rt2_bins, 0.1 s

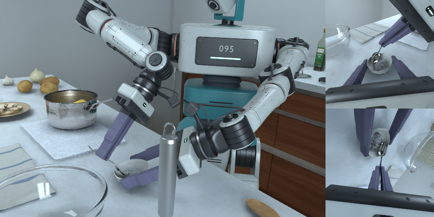R 574 -289 955, 48 -42 -77, 77 -21 60, 7. L 594 -213 929, -5 -88 -48, -99 -1 12, 83. Camera 1238 -60 1294, -94 -13 -30, -15 99 4

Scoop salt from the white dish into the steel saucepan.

0 128 128 126 127 129 127 255 128 128 128 128 128 128 104
